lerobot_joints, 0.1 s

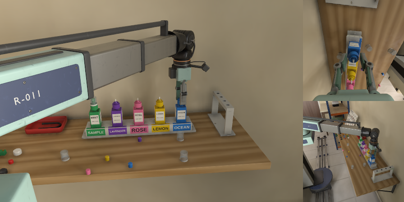R joints 37 88 175 176 0 -88 46, 701 -483 137, 0 0 -100, -99 -13 0, 37. Torso joints 702. Camera -198 -315 530, 91 -5 -40, -7 -100 -3
{"j1.pos": 36.6, "j2.pos": 88.1, "j3.pos": 175.5, "j4.pos": 175.5, "j5.pos": 0.0, "j6.pos": -88.1, "j7.pos": 46.1, "grip.pos": 39, "t1.pos": 702.0}

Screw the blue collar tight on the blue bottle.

{"j1.pos": 36.6, "j2.pos": 88.1, "j3.pos": 175.5, "j4.pos": 175.5, "j5.pos": 0.0, "j6.pos": -88.1, "j7.pos": 8.1, "grip.pos": 39, "t1.pos": 702.0}
